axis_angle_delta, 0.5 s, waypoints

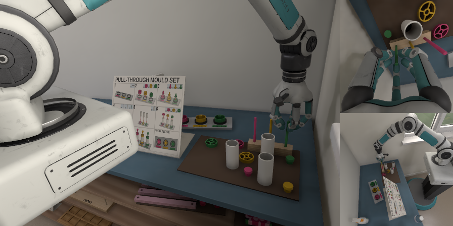R 665 -193 119, 0 0 -100, 82 57 0, 24, tips 0 -20 147, 19 -6 146, 12 16 146, -12 17 146, -19 -6 147. Base. Camera -2 -375 495, 61 67 -42, 68 -72 -13

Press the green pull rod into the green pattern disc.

position: 0.0 0.0 0.0; gripper: 0.6; thumb: 0.0 1.0 0.0; index: -0.9 0.2 0.1; middle: -0.5 -0.7 0.1; ring: 0.5 -0.7 0.0; little: 1.1 0.4 0.0
